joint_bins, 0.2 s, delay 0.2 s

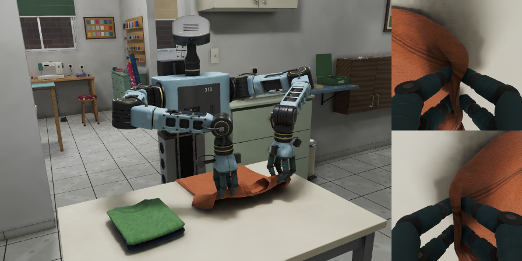R joints 92 32 -97 90 92 -81 -112, 509 -103 74, 2 5 -100, -99 17 -1, 0, tips 18 -5 131, 19 9 131, -19 8 132, -19 -4 132. L joints 104 31 -113 92 -78 72 66, 506 115 74, 2 -5 -100, 99 17 1, 0, tips 18 7 132, 19 -8 133, -19 -6 133, -19 9 133. Torso joints 635. Base. Camera 1324 -575 548, -87 40 -27, 42 90 -4

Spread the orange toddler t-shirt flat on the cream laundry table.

128 128 128 128 128 128 128 1 128 128 128 128 128 128 128 128 128 128 128 128 127 126 128 125 129 130 128 0 128 128 128 128 128 128 128 128 128 128 128 128 128 128 128 128
